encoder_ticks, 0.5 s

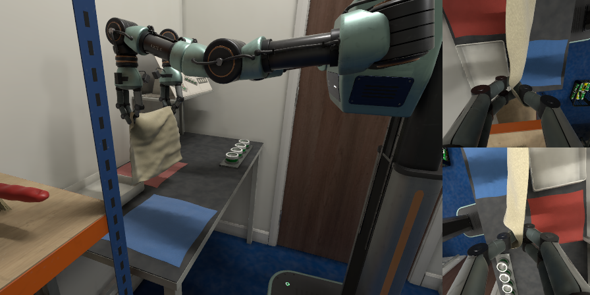R joints 71 -19 38 5 -110 31, 649 -10 1043, -8 17 -98, 98 -19 -11, 0, tips 0 -5 144, 12 1 147, -12 0 147. L joints 75 -8 32 -4 -109 -6, 690 165 1044, -3 4 -100, -98 21 4, 0, tips 0 1 145, 12 -5 147, -12 -1 145. Torso joints 724. Base. Camera 237 770 1216, 26 -90 -34, -96 -28 3
2852,1837,2476,2104,795,2397,0,0,-5,144,12,1,147,-12,0,147,2897,1959,2414,1997,813,1980,0,0,1,145,12,-5,147,-12,-1,145,724,0,0,2048

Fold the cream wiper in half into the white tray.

2879,1838,2463,2115,782,2404,0,0,22,127,12,-22,132,-12,-23,132,2920,1959,2405,2000,799,1980,0,0,-27,125,12,20,133,-12,20,133,706,0,0,2048
